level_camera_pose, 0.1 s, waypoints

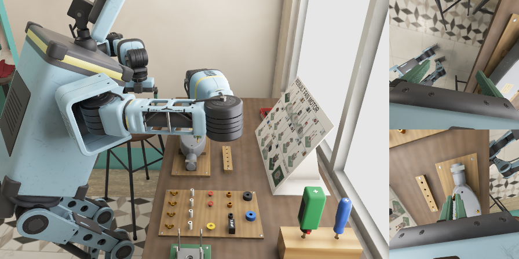R 10 598 1015, 0 100 -2, -100 0 4, 8. L -223 591 1238, 0 100 0, 100 0 -5, 110. Base. Camera 716, 0 49 87, 100 0 0
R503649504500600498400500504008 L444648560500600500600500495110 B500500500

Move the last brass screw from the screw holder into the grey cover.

R497652506499600499400499503000 L444648560500600501600500496110
